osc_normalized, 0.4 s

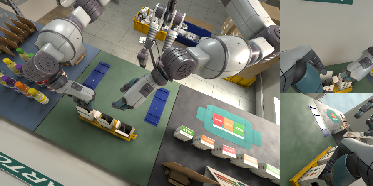R 946 -90 100, 35 16 -92, -35 94 4, 0, tips 21 49 152, 25 64 155, 9 54 80. L 872 45 237, 0 -57 -82, -100 -1 0, 30, tips 22 -23 153, 22 -93 154, 9 -54 93. Base. Camera 1068 157 711, -46 -9 -88, -41 91 12

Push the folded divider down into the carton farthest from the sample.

[-0.002, -0.005, -0.004, 0.003, -0.006, -0.003, 1.00, -0.011, -0.089, 0.029, -0.014, 0.097, 0.034, 0.000, 0.000, 0.010, -0.001, -0.003, -0.001, 0.000, 0.000, 0.000, 0.49, 0.000, 0.000, 0.000, 0.000, 0.000, 0.000, 0.000, 0.000, 0.000, 0.000, 0.000, 0.000]
